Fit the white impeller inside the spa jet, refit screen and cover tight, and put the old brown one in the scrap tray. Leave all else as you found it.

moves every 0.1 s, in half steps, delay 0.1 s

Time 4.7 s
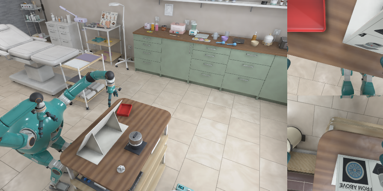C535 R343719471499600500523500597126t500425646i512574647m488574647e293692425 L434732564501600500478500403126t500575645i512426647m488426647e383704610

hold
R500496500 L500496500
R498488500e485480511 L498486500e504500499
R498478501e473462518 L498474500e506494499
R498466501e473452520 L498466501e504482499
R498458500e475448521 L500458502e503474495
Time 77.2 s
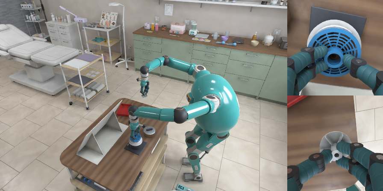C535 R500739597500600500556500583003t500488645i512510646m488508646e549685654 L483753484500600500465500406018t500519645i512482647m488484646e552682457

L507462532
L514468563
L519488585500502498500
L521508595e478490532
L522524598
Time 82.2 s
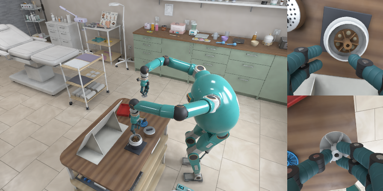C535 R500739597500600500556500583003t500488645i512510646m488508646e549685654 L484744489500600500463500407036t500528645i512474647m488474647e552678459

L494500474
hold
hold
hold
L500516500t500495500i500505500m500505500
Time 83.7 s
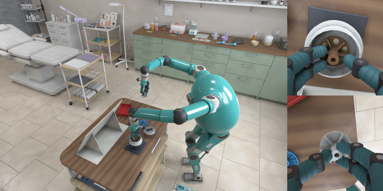C535 R500739597500600500556500583003t500488645i512510646m488508646e548685654 L483756484500600500463500407024t500521645i512480647m488480646e551684457

hold
Lt500497500i500505500m500504500
Lt500496500m500505500
Lt500496500i500505500
Lt500496500i500506500m500505500
Lt500496500i500505500m500505500
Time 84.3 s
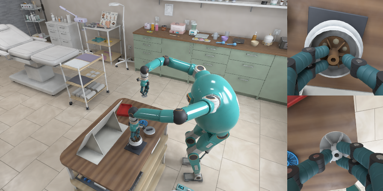C535 R500739597500600500556500583003t500488645i512510646m488508646e548685654 L483756484500600500463500407017t500518645i512484647m488484647e551684457

Lt500496500i500506500m500505500
Lt500496501i500506500m500505500
Lt500496500i500501499m500505500
Lt500495500i500500499m500505500
Lt500499499i500503499m500501499
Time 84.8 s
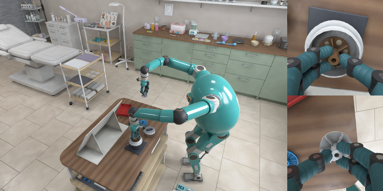C535 R500739597500600500556500583003t500488645i512510646m488508646e549685654 L483756484500600500463500407007t500513646i512489647m488490647e551684457

Lt500495498i500507498m500504498
Lt500491496i500511497m500507497
L500498500i500509497m500507497
L500488500t500491496m500507497e501488502
L500476500t500491496
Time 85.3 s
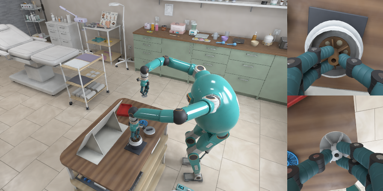C535 R500739597500600500556500583003t500488645i512510646m488508646e548685654 L483756484500600500463500407004t500512645i512490647m488491646e551684457

L500464500i500508497
L501456502t500490496m500507497
L513448513i500509496
L529444527
L540446538
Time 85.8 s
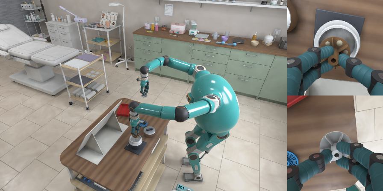C535 R500739597500600500556500583003t500488645i512510646m488508646e549685654 L485744486500600500463500407004t500512645i512491647m488491646e553679457

L549454544m500508497
L549464544t500489495
L544472541i500510496
L535478535t500488495
L529484527m500509496
